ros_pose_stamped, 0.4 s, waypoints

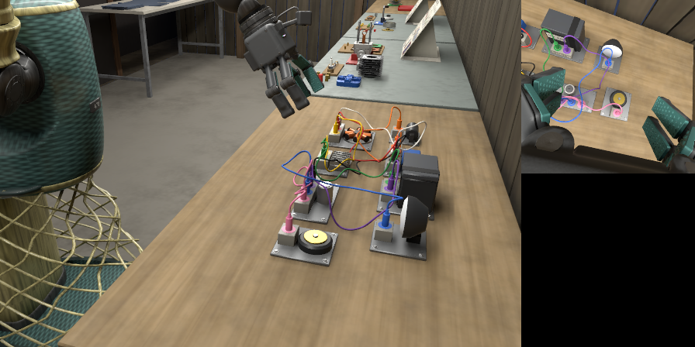R 760 -343 254, 55 -15 -82, -22 -97 3, 112. Base. Camera 755 -1140 501, -8 89 -44, 100 10 0
pose: {position: {x: 0.7603, y: -0.3426, z: 0.2541}, orientation: {x: 0.948, y: -0.104, z: 0.297, w: 0.046}}
gripper: {position: 0.1115}
base: {forward: 0.0000, left: 0.0000, turn_left: 0.000}

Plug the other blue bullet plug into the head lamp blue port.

finished: true
